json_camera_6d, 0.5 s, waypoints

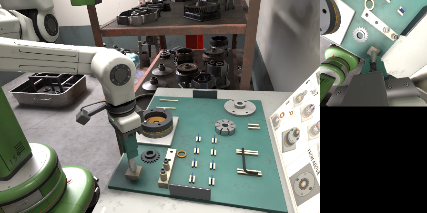R -78 113 609, 8 85 52, 52 40 -75, 19. Base. Camera 507, -8 -85 -52
{"arm": {"position": [-0.078, 0.113, 0.609], "rotation": [0.848, -0.333, 0.412, 0.523, 0.405, -0.750], "gripper": 0.019}, "base": [0.000, 0.000, 0.000]}

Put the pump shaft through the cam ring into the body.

{"arm": {"position": [-0.067, 0.046, 0.624], "rotation": [0.848, -0.333, 0.412, 0.523, 0.404, -0.750], "gripper": 0.000}, "base": [0.000, 0.000, 0.000]}
